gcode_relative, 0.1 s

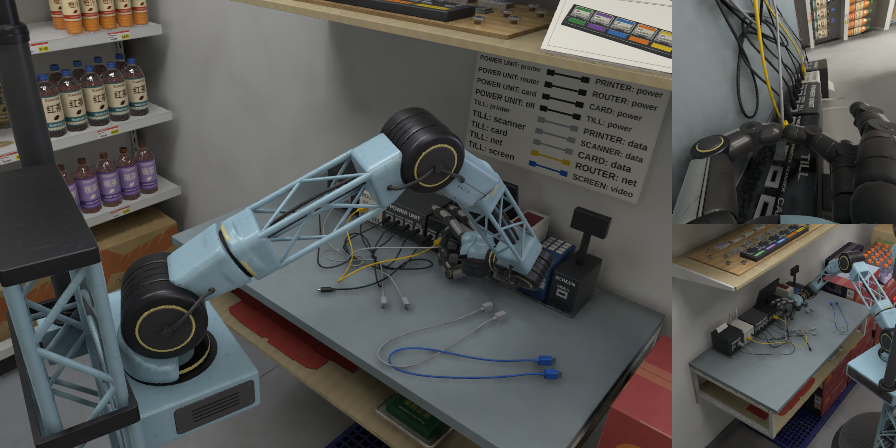R 809 136 61, -4 95 -30, 24 30 92, 0, tips 0 -14 158, 30 95 176, 0 8 160, -30 94 176. Base. Camera -126 -818 851, 47 73 -49, 85 -53 2

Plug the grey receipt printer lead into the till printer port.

M100 (thumb) 0.0 1.0 -1.0
M100 (middle) 0.0 -2.0 -1.0
